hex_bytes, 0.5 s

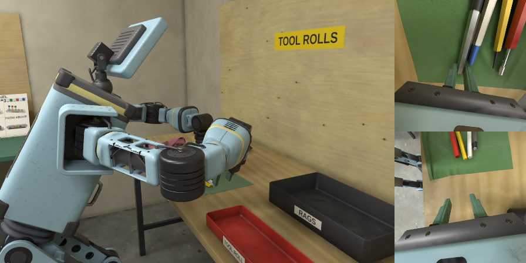R 73 405 980, -18 88 44, 85 -8 51, 44. L 15 485 1290, 0 100 -1, -94 0 -34, 17. Base. Camera 501, -1 24 97, 100 2 0

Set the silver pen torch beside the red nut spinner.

8008008008008008009A880C803764800800800FFF800800800
